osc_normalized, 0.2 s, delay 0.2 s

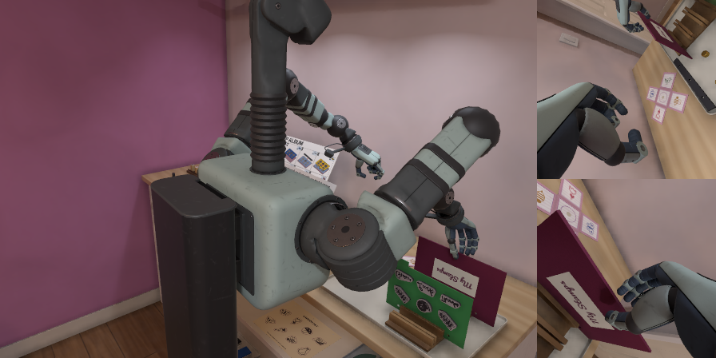R 578 -121 171, 1 -25 -97, 100 4 0, 24, tips 13 21 105, 18 57 105, 3 58 105, -10 58 102. L 603 215 268, 28 2 -96, -34 94 -8, 15, tips 14 -20 90, 14 -59 92, 5 -36 62, -9 -34 55. Base. Camera -336 -567 690, 54 77 -34, 82 -57 0

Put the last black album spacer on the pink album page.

[0.001, -0.003, -0.069, 0.000, 0.000, 0.000, 0.40, 0.000, 0.000, 0.000, 0.000, 0.000, 0.000, 0.000, 0.000, 0.000, 0.000, 0.000, 0.000, 0.000, 0.000, 0.000, 0.000, 0.000, 0.000, 0.62, 0.000, 0.000, 0.000, 0.000, 0.000, 0.000, 0.000, 0.000, 0.000, 0.000, 0.000, 0.000, 0.000, 0.000, 0.000]
